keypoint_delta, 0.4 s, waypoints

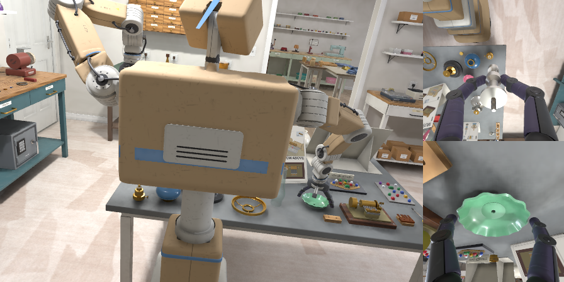R 553 735 1283, 20 91 38, -88 0 47, 126, tips 0 -75 146, 0 74 147. L -261 334 1169, 0 100 0, -100 0 4, 21, tips 0 19 146, 0 -19 146. Base. Camera 766, 4 36 93, 99 -10 0

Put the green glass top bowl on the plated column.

R500500500484500508517501490t500512500i500488500 L499500500515499499487499500t500475489i500539477 B500499500
